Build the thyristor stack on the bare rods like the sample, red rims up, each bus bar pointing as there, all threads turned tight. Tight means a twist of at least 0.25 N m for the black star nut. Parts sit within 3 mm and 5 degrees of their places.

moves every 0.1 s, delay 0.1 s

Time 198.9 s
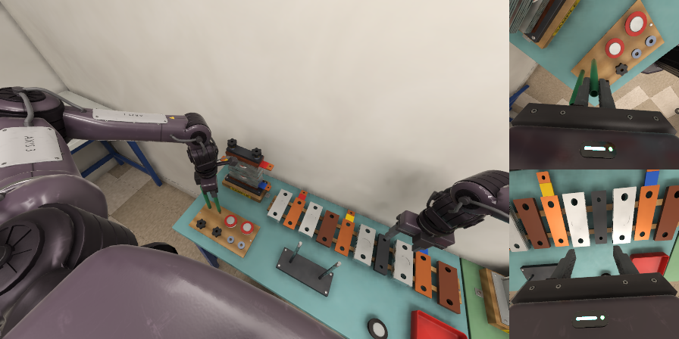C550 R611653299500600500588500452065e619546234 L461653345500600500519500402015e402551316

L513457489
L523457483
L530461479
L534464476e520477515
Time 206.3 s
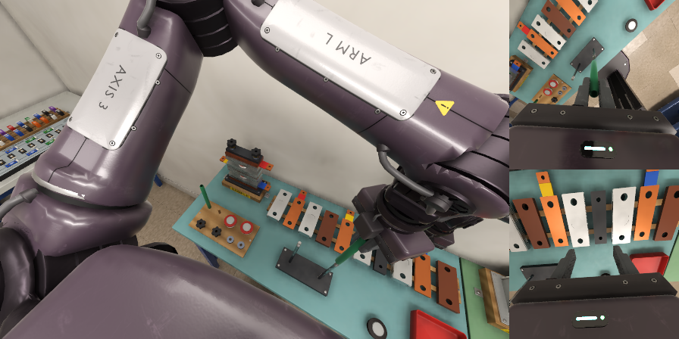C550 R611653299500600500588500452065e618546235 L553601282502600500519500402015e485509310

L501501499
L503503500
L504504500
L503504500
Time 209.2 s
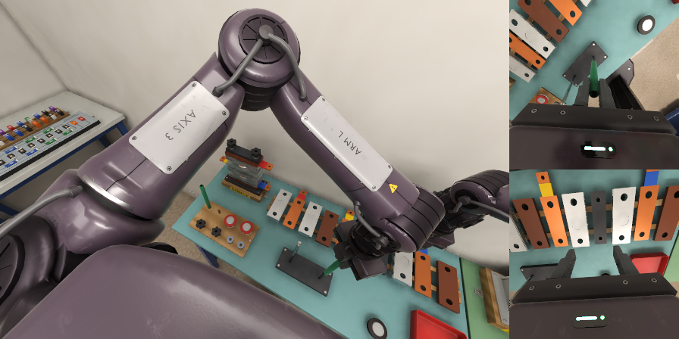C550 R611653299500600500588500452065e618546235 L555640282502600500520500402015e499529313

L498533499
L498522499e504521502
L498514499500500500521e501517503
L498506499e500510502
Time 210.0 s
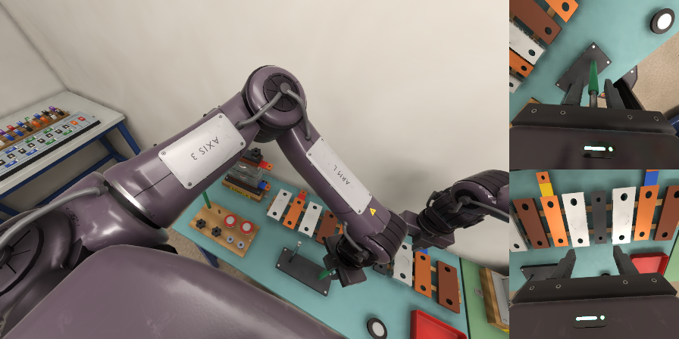C550 R611653299500600500588500452065e618546235 L555657282502600500519500402036e503543313

hold
hold
hold
L498485500
L498470500
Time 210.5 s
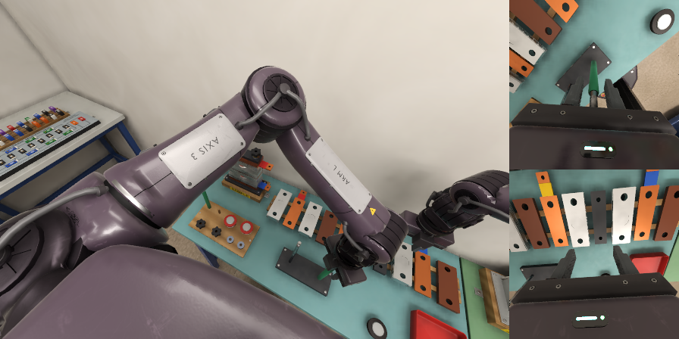C550 R611653299500600500588500452065e618546235 L555657282502600500519500402036e503543313

L499459500
L497454500
L489459505
L479468512
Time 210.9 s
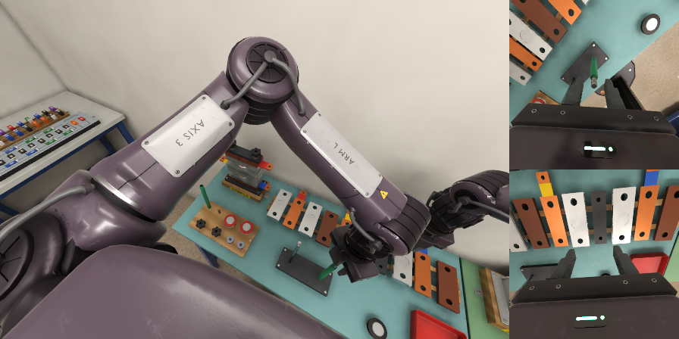C550 R611653299500600500588500452065e618546235 L554638283502600500519500402036e495530316

L467479520e467481515
L457488527
L453495529
L453499529
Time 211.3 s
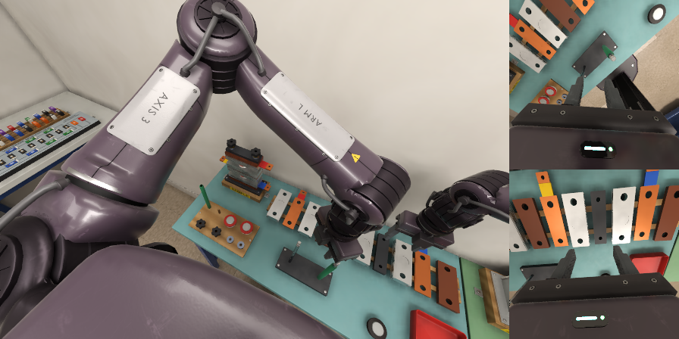C550 R611653299500600500588500452065e618546235 L542631291502600500520500402036e483524322

L454501529
L455503528500500501500
L455504528e454498506
L454505529e452500503
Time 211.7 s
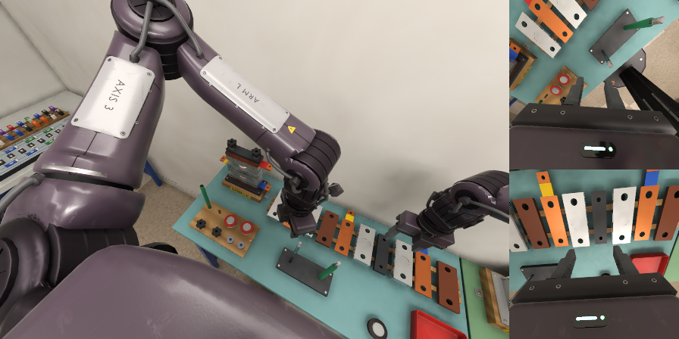C550 R611653299500600500588500452065e619546234 L522631304502600500519500402036e461523328

L454506529e449510503
L454507528e445523503
L454508528e443529499
L454508529e447528492
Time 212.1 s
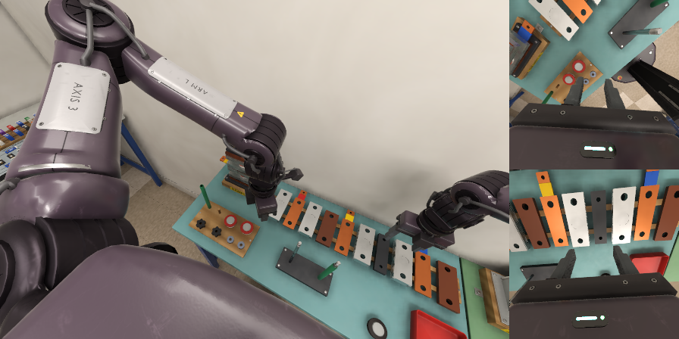C550 R611653299500600500588500452065e619546235 L500634319502600500519500402036e431531329

L455508529e453522487
L456509528e458518484
L456509528e462522482
L455509528500500501500
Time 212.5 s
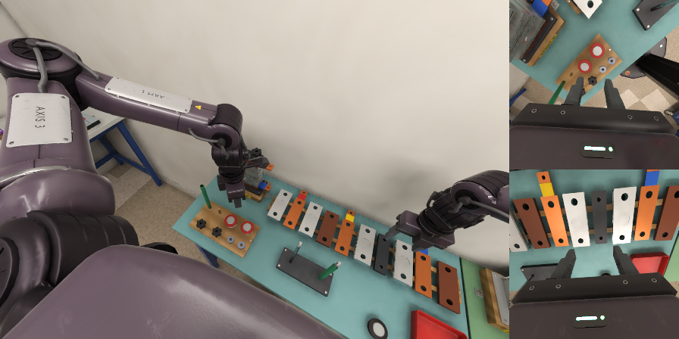C550 R611653299500600500588500452065e619546234 L482638330502600500520499402036e414538323

L455510528
L457510528501500501500e478516483
L458510527
L462509524
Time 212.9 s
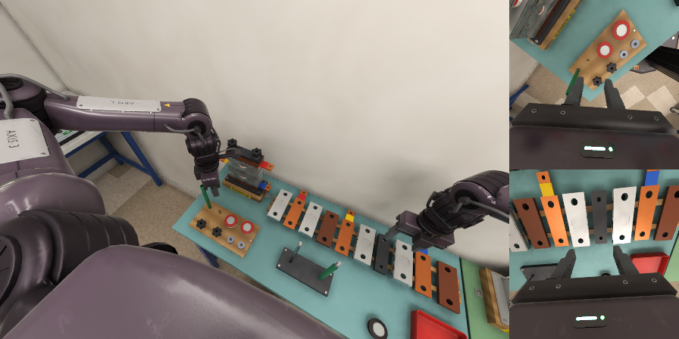C550 R612653299500600500588500452065e619546235 L463642343501600500520500402036e400546314

L471507519
L480505512
L490501505
L498499500
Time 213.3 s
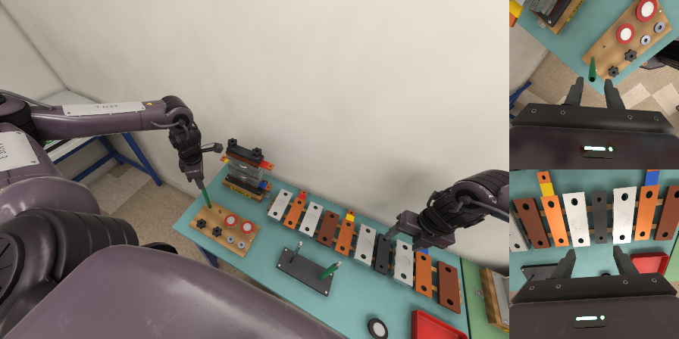C550 R612652299500600500588500452065e619546234 L449646352501600500520500402036e395550309

hold
hold
hold
hold
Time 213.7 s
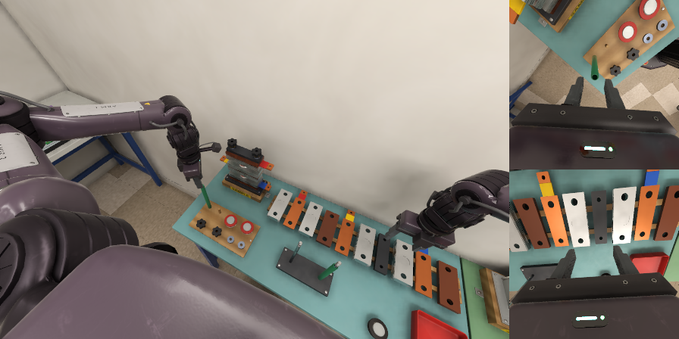C550 R612652299500600500588500452065e619546234 L448646353500600500520500402036e395550309

L501499499
L502499498
hold
hold
hold
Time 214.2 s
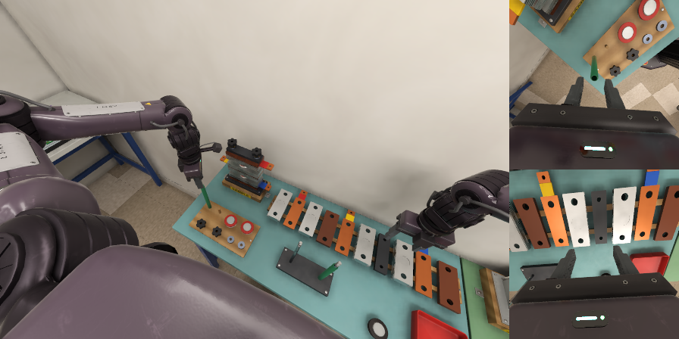C550 R612652299500600500588500452065e619546234 L449646352500600500520500402036e395550309

L501508498
L501518498e506504508
L500522499e506506508
L500521499e507505509
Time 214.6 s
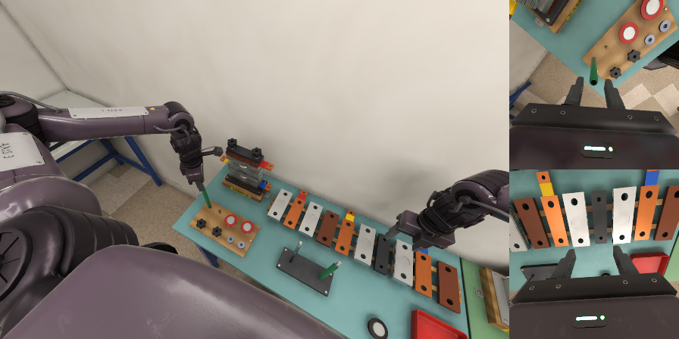C550 R612652299500600500588500452065e619546235 L449653352500600500520500402036e396551311

L500517499e507503507
L500512498
L500506498
hold
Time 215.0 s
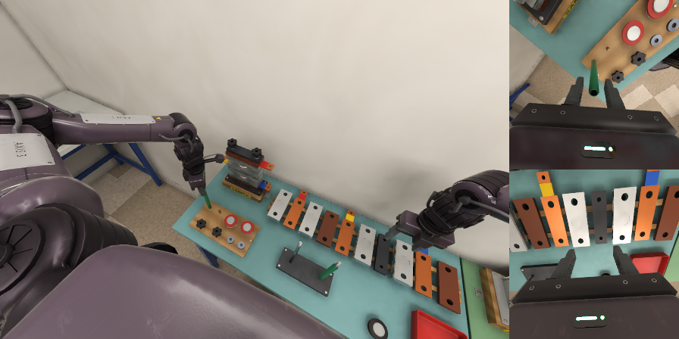C550 R612653299500600500588500452065e619546234 L449659352500600500520500402036e398552312

hold
L500498499500500500464
L500499499
hold
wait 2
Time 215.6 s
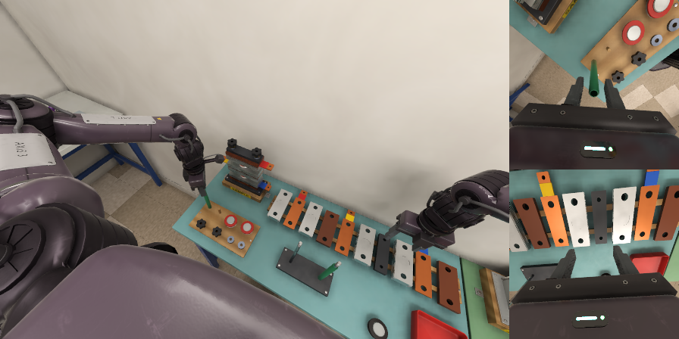C550 R612653299500600500588500452065e619546234 L449659352500600500520500402032e398553312

hold
hold
hold
L500489499
L500479499
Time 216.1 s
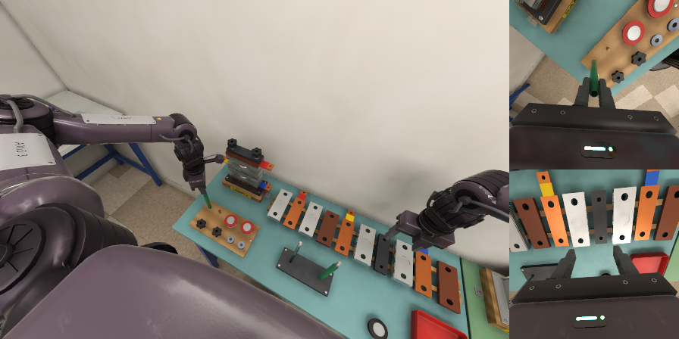C550 R612653299500600500588500452065e619546234 L449659352500600500520500402015e398553312

L500471498
L502467496
L512468490
L522470484
